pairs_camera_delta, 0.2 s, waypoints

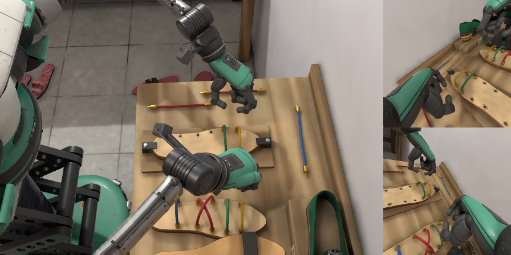R 76 108 900, 3 54 84, 80 -52 30, 7, tips 17 31 107, 18 64 108, 6 44 74, -10 40 67, -21 39 60. L 91 -38 1057, -4 77 63, -93 -26 26, 12, tips 18 -28 107, 17 -66 108, 7 -44 74, -10 -40 66, -21 -39 60. Base. Camera 1813, -3 -54 -84

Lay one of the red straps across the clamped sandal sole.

R: position x=+1 y=+0 z=+0 grip=-1 thumb thumb_x=+0 thumb_y=+0 thumb_z=+0 index index_x=+0 index_y=-1 index_z=+0 middle middle_x=+0 middle_y=+0 middle_z=+0 ring ring_x=+0 ring_y=+0 ring_z=+0 little little_x=+0 little_y=+0 little_z=+0 | L: position x=+15 y=-15 z=+10 rotation rx=+2.9 ry=+9.1 rz=+9.3 grip=-1 thumb thumb_x=+0 thumb_y=+0 thumb_z=+0 index index_x=+0 index_y=+0 index_z=+0 middle middle_x=+0 middle_y=+0 middle_z=+0 ring ring_x=+0 ring_y=+0 ring_z=+0 little little_x=+1 little_y=+0 little_z=+0 | base forward=+0 left=+0 turn_left=+0.0
